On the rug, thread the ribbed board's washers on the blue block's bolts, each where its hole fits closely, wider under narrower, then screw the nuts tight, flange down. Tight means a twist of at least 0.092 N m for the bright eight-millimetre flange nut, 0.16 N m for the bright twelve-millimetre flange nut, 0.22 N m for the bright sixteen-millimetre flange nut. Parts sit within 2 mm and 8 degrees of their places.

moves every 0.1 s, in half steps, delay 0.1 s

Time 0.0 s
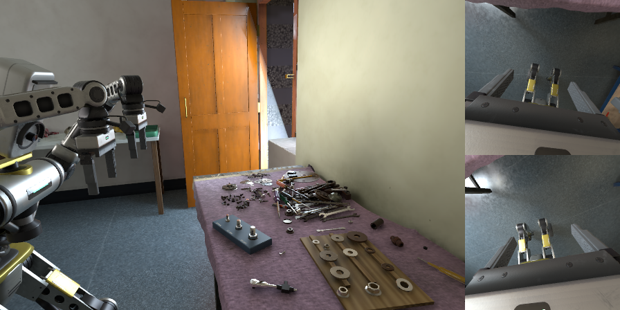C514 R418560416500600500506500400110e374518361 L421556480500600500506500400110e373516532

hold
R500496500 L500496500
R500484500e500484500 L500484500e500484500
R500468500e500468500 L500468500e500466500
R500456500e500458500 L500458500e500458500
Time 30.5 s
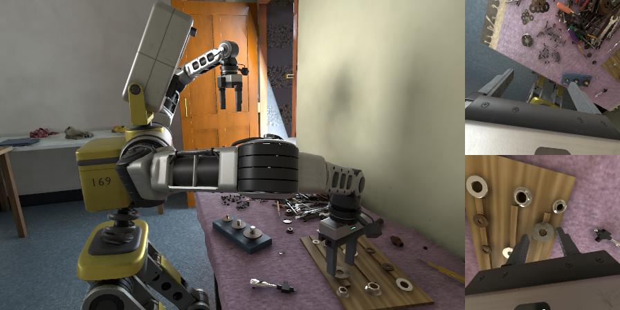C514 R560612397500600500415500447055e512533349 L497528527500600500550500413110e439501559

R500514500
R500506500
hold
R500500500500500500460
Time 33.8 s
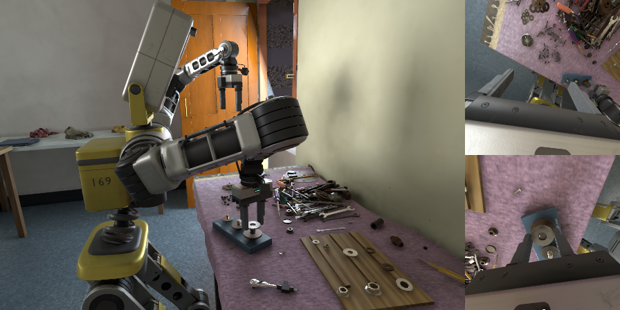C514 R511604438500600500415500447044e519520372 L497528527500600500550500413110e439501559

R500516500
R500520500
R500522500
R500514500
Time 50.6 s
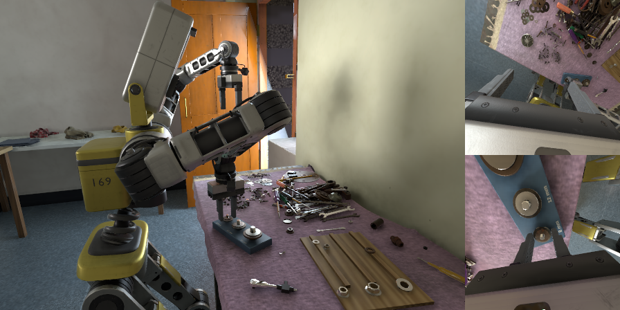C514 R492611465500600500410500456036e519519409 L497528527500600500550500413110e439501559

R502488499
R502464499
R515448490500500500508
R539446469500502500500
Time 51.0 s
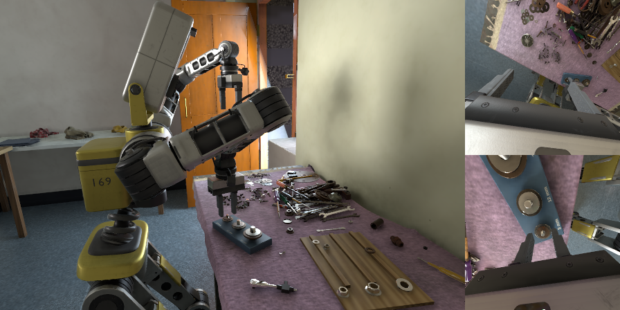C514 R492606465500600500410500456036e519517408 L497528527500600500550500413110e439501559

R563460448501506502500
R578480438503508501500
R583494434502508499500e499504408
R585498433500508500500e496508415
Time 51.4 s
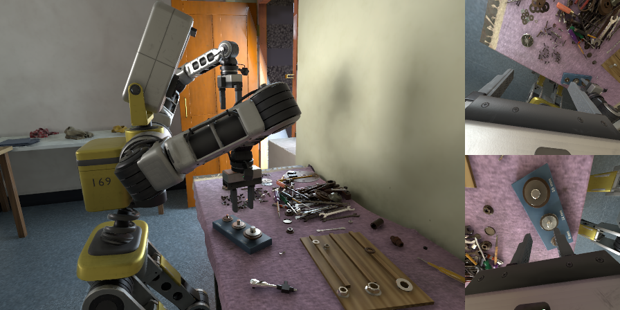C514 R507598453500600502408500460044e520515390 L497528527500600500550500413110e439501559

R586500435500508500500e493514419
R585502433502508499500e490518427
R585500433502508499500
R585500433500508500500
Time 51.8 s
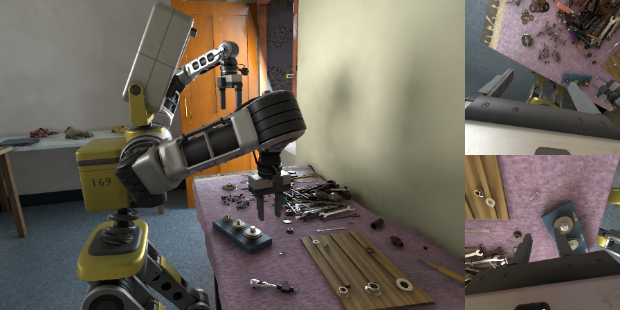C514 R526598438500600503406501466044e518518372 L497528527500600500550500413110e439501559

R585502433500508500500
R586500435502506499500
R586498435502506499500
R585500433500508500500e493514477
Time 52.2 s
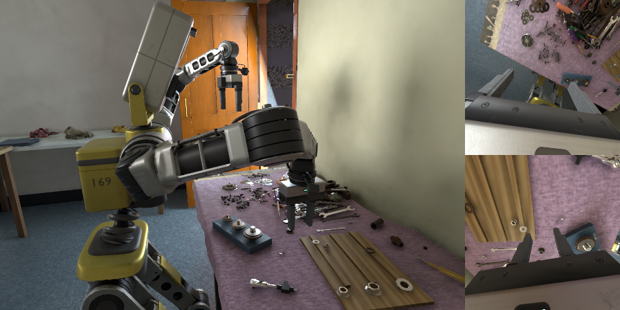C514 R545598424499600504404501471044e515523360 L497528527500600500550500413110e439501559

R585500433500508500500e497512486
R586500435502506499500e501516491
R586500435502506499500e504516498
R586500435502508499500
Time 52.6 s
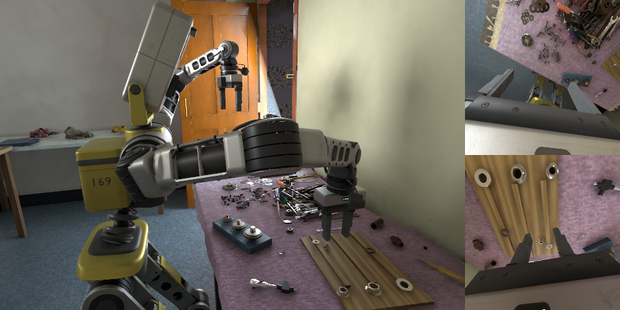C514 R564598409499600506403501476044e515526356 L497528527500600500550500413110e439501559

R586500435502508499500
R586502435501508497500
R582514436499508498500
R574532444500506500500
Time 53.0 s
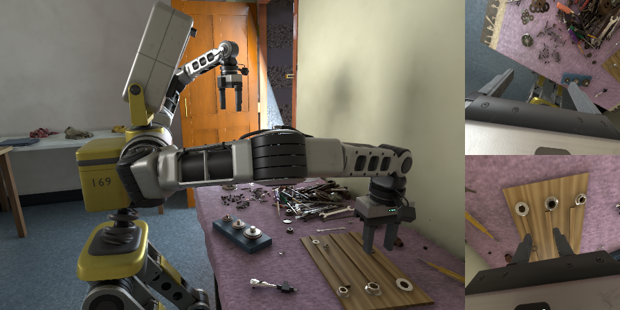C514 R583599394500600507402501482044e518531359 L497528527500600500550500413110e439501559

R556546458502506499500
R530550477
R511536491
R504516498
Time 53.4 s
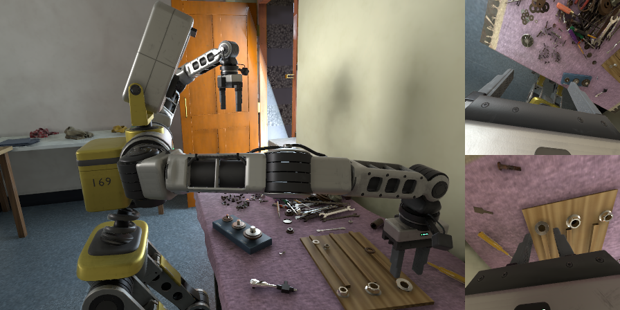C514 R592608386499600508401501486044e523541368 L497528527500600500550500413110e439501559

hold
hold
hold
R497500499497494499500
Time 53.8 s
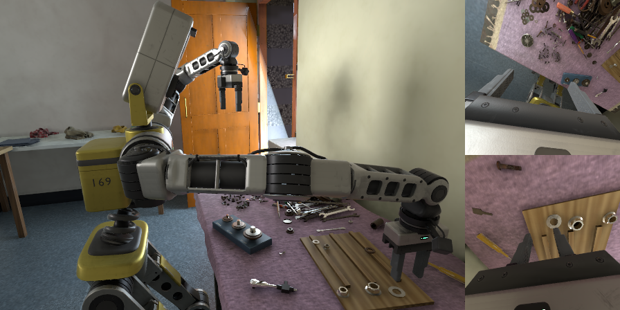C514 R593609386500600508401501486044e523542368 L497528527500600500550500413110e439501559

R494500496497488499500
R489500494496482500500
R486500493496476500500
R484498492496472500500
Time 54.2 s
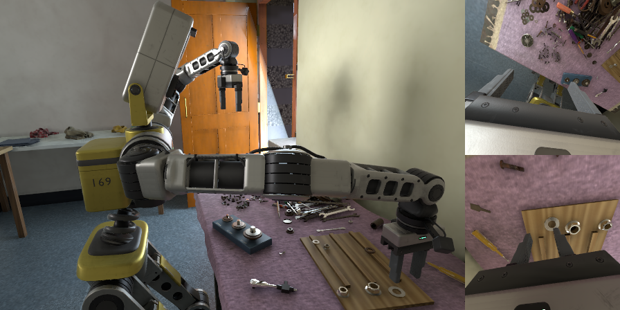C514 R591609385500600505403501475044e522541366 L497528527500600500550500413110e439501559

R484500492496470500500
R484500492496472500500
R486500493496474500500
R490500496497480499500
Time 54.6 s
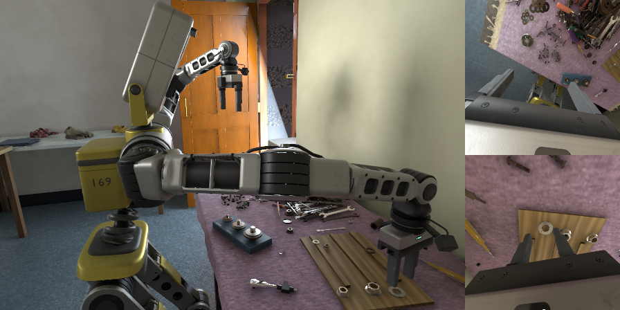C514 R588609383500600502410500457044e520539362 L497528527500600500550500413110e439501559

R495500498497486499500
R497500499
hold
R499500498
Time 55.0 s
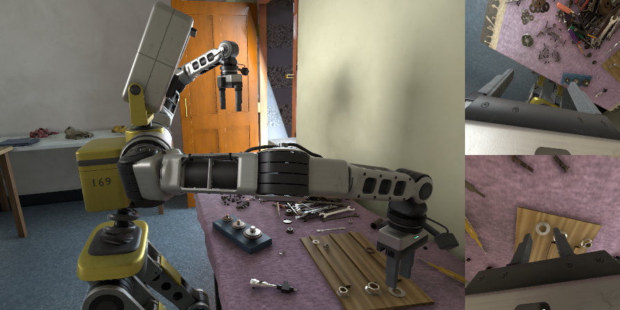C514 R586609383500600500415500447044e519539360 L497528527500600500550500413110e439501559

hold
hold
hold
R500518500
R500536500
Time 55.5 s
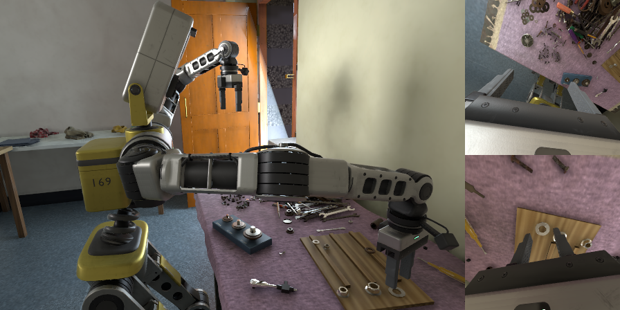C514 R586609383500600500415500447044e519539360 L497528527500600500550500413110e439501559

R500536500e506510509
R502524499
R500512500
hold
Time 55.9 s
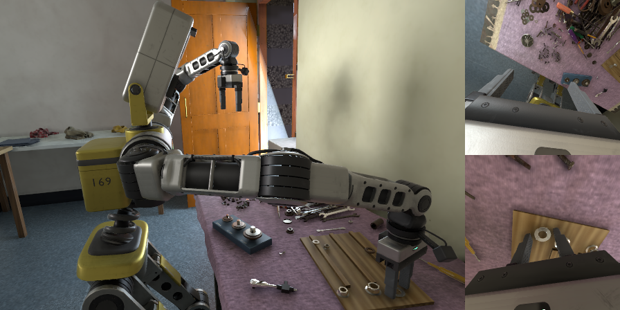C514 R586616382500600500415500447044e520541361 L497528527500600500550500413110e439501559

hold
R500500500500500500460
R500500500500500500460
R500500500500500500463
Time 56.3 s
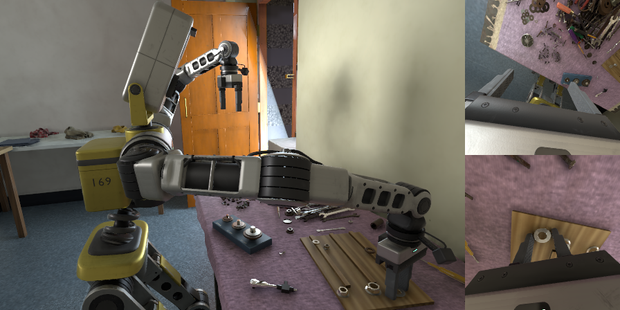C514 R586617382500600500415500447032e520541361 L497528527500600500550500413110e439501559

hold
R500496500
R500478500
R499454503
R485432510
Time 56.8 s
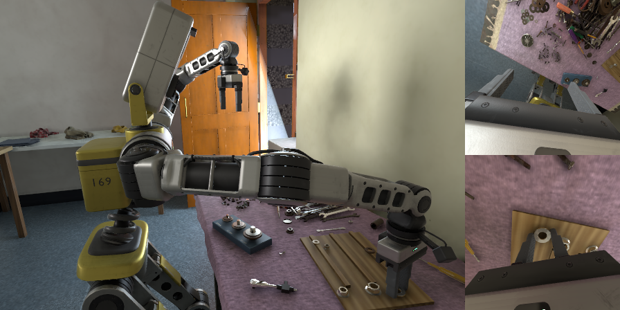C514 R586615382500600500415500447032e520540361 L497528527500600500550500413110e439501559

R470424521
R447440539
R429466553
R418486559
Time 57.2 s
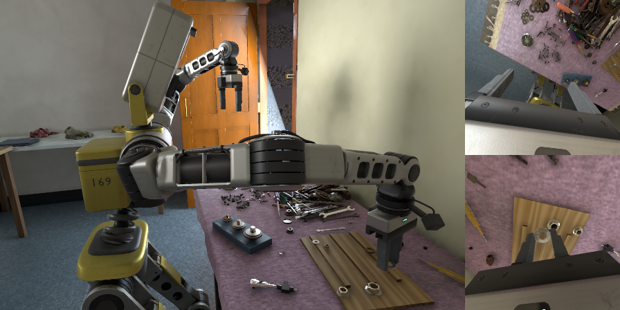C514 R579600388501600500415500447032e516532356 L497528527500600500550500413110e439501559

R415496561
R415500561e487480490
R417500562
R415500563
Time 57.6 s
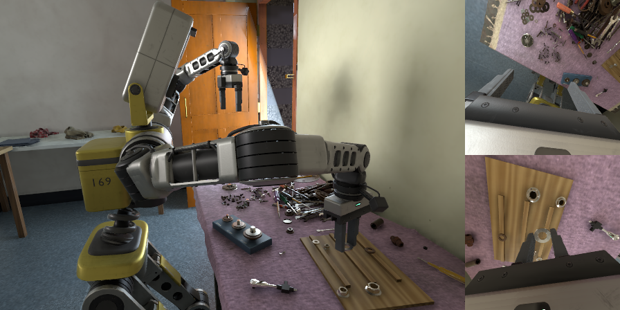C514 R561598401501600500415500447032e512527351 L497528527500600500550500413110e439501559

R415502563
R417502562
R417500562e507478523
R416498560
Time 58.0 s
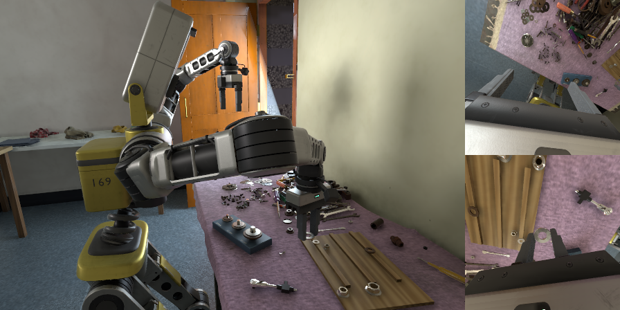C514 R543599415500600500415500447032e512524352 L497528527500600500550500413110e439501559

R416500560
R418502559
R426504556
R442506543
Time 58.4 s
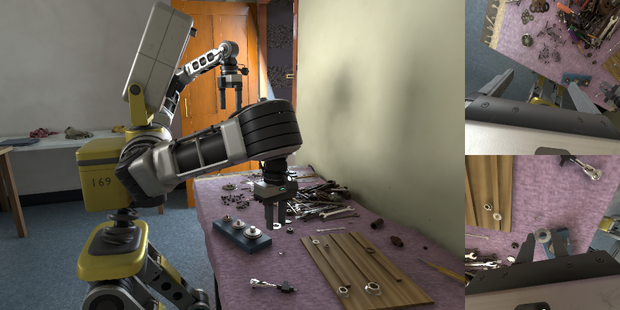C514 R524599428501600500415500447032e515520361 L497528527500600500550500413110e439501559

R460508529
R480506515
hold
hold
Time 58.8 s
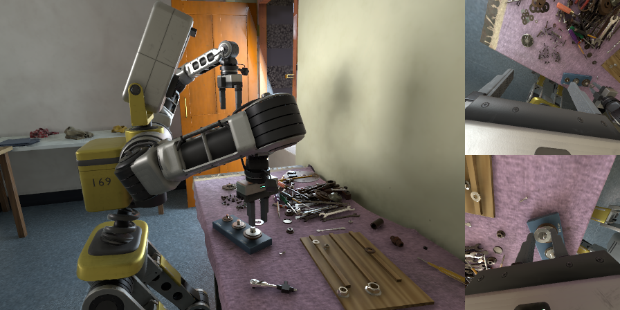C514 R515600435500600500415500447032e517518368 L497528527500600500550500413110e439501559

hold
R489510511
R480518519
R483516516
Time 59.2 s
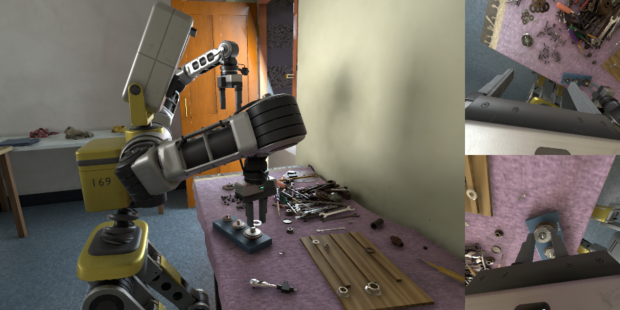C514 R513601436500600500415500447032e518519369 L497528527500600500550500413110e439501559

R490512508
R494514502e503500512
R498516501
R500518500
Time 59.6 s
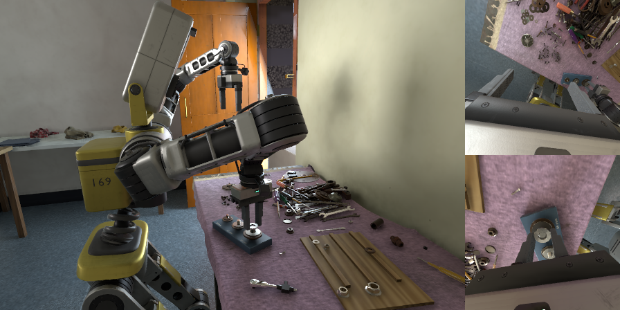C514 R511605438500600500415500447032e519519373 L497528527500600500550500413110e439501559

R500522500
R500516500
hold
R500500500
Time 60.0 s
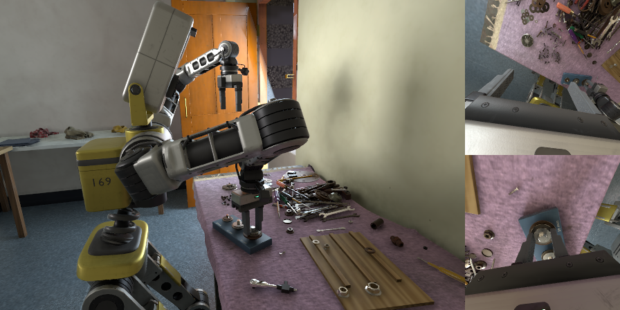C514 R511608438500600500415500447032e520521374 L497528527500600500550500413110e439501559

hold
R500500500500500500510
R500500500500500500509
hold
hold
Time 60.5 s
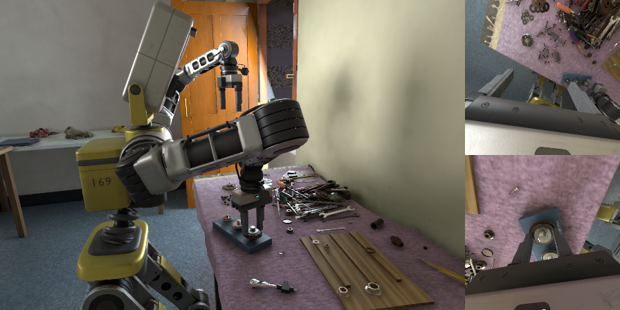C514 R511608438500600500415500447041e520521374 L497528527500600500550500413110e439501559

R500496500
R500476500
R506456498500500500496
R537456491500502500500
R573466483500506500500
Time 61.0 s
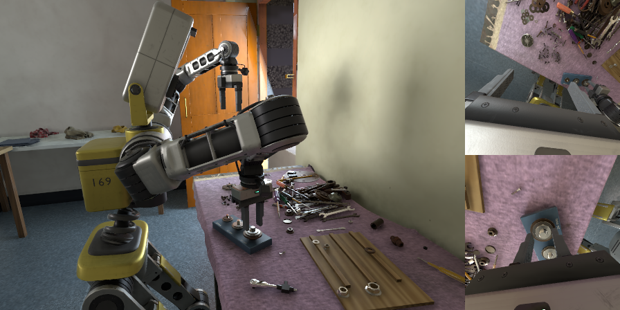C514 R512603438500600500415500447037e519519372 L497528527500600500550500413110e439501559

R595480479500508500500e493506473
R602494476500508500500e498510484
R604500475500508500500e503516490
R604500475499508498500e506518498
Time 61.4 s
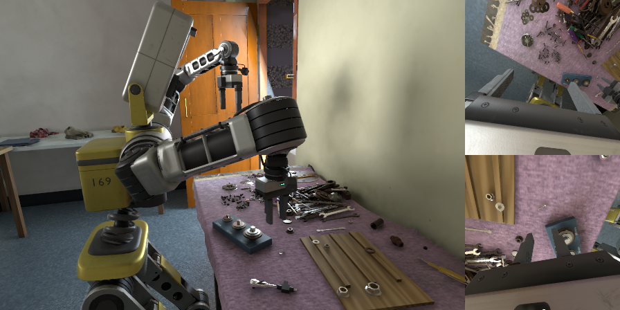C514 R528598434500600500413500451037e517520366 L497528527500600500550500413110e439501559

R602500474499508498500e509518505
R602500474500508500500e512518513
R604502475500506500500e514518523
R605502477499506498500
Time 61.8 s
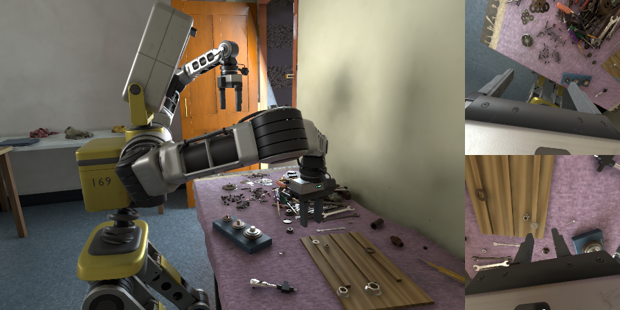C514 R553598428499600500410500457037e519524367 L497528527500600500550500413110e439501559

R603502477499508498500
R601506476499508498500
R593524479499508498500
R579542483499506498500
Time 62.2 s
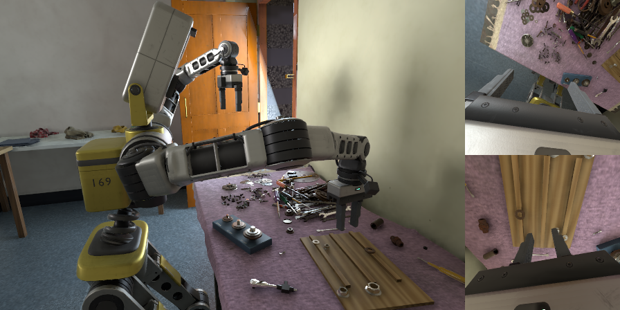C514 R576599422499600500407499462037e523530375 L497528527500600500550500413110e439501559

R552548490499504498500
R524544495
R506526500
hold
